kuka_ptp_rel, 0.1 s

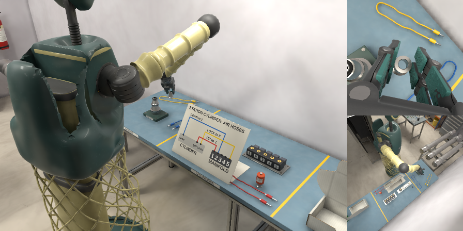R joints 110 21 39 111 36 40 107, 785 -20 194, 60 19 -78, 31 -95 1, 29. Torso joints 824. Base. Camera -861 -970 1099, 75 43 -50, 48 -88 -3

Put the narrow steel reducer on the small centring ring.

PTP_REL {A1 0.75, A2 -0.47, A3 0.89, A4 1.57, A5 0.30, A6 0.95, A7 0.24}
GRIP(18.2)
